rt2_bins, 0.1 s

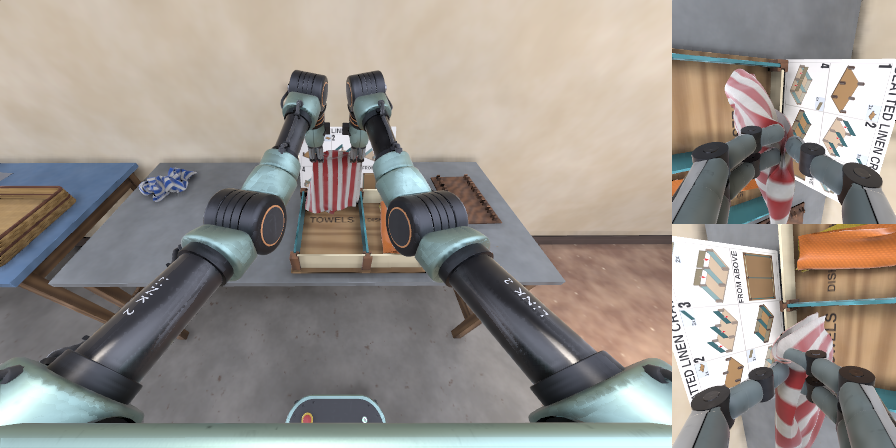R 767 -63 319, 44 0 -90, -90 1 -44, 0, tips 0 -4 142, 12 8 145, -12 8 144. L 768 57 320, 44 0 -90, 90 1 44, 1, tips 0 10 144, 12 -8 145, -12 -9 145. Base. Head 0 48. Camera 131 0 698, 67 0 -74, 0 -100 0

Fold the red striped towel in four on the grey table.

0 128 128 123 128 128 128 255 128 128 128 128 128 128 128 128 128 128 128 123 128 128 128 255 128 128 128 128 128 128 128 128 128 128 128 128 128 128
